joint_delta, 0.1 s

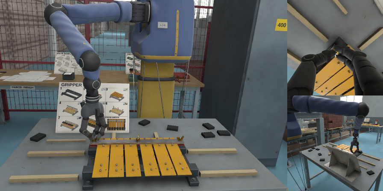R joints 82 58 -109 91 -65 -5 -3, 725 -505 97, -1 0 -100, -59 81 0, 0, tips 0 -9 174, 15 6 177, -15 17 177. Torso joints 918. Base. Camera 1699 -451 607, -94 17 -30, 17 98 5

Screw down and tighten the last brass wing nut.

R474501538495480492728500t500521488i500481489m500477489 B500500500
